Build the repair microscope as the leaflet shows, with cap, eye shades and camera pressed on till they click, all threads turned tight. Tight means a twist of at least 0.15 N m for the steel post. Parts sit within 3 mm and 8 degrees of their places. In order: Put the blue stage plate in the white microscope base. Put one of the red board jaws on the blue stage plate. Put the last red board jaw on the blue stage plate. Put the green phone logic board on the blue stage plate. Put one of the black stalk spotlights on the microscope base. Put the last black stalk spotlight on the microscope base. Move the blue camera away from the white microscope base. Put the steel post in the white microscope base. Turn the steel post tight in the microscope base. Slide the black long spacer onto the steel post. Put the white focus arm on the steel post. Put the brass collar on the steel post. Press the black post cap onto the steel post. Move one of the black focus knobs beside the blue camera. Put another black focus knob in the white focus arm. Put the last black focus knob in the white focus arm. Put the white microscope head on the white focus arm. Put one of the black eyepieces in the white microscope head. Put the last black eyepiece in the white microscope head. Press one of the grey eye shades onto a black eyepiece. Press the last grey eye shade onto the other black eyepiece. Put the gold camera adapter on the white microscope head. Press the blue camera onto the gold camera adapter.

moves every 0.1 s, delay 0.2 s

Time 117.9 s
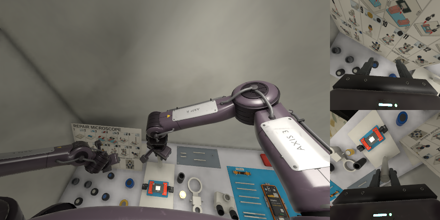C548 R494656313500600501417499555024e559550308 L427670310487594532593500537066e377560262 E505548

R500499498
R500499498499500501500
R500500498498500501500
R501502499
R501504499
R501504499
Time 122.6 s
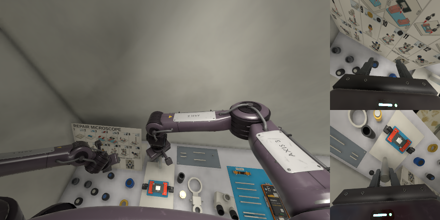C548 R494661313500600499410500456024e562567306 L427670310487594532593500536066e377560262 E505548

R501498498500511500500
hold
hold
R501498499
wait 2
R501499499
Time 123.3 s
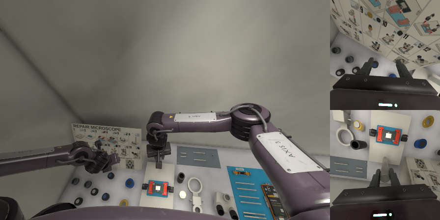C548 R494661313500600498401500483024e562567306 L427670310487594532593500536066e377560262 E505548

hold
hold
R501499499500501500510
R501499499500501500509
hold
hold
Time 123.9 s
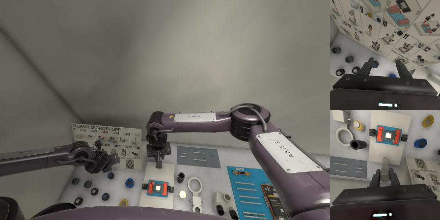C548 R494661313500600498401500484024e562567306 L427670310487594532593500536066e377561262 E505548

R501499499501496500500
R501500498501477500500e495491502
R501500498500457500500
R501499499500448500500
R501499499500446500500e491483503
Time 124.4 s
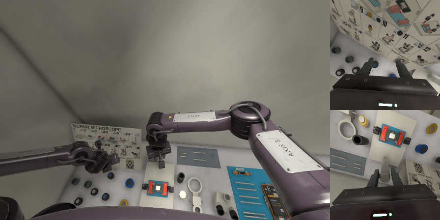C548 R494661313501600499412500452033e561564307 L427670310487594532593500536066e376561262 E505548

R502499499500446500500
R501499499500446500500
R501499499500446500500e488482502
R501499499500446500500
R501499499500446500500
